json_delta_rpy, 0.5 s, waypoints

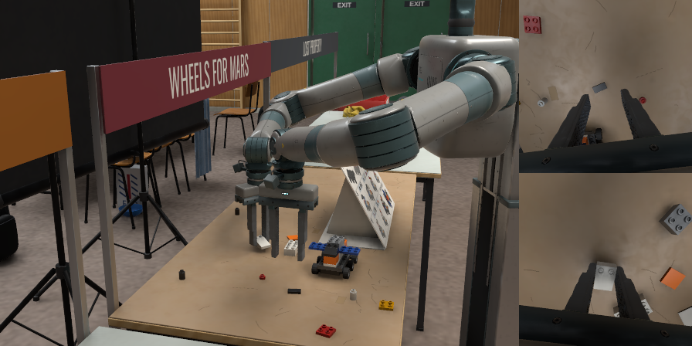R 571 -36 28, 0 0 -100, -84 -54 0, 31. L 512 241 101, 0 0 -100, 93 -38 0, 52. Base. Camera 612 1474 623, -3 -97 -26, -100 3 -1

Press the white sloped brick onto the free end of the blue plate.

{"right": {"position": {"x": -42.1, "y": 55.7, "z": 51.0}, "rotation": {"roll": 0.0, "pitch": 0.2, "yaw": 32.4}, "grip": 0.17}, "left": {"position": {"x": -0.1, "y": 0.0, "z": 0.1}, "rotation": {"roll": 0.1, "pitch": 0.0, "yaw": 0.0}}, "base": {"forward": -0.1, "left": 0.0, "turn_left": 0.0}}
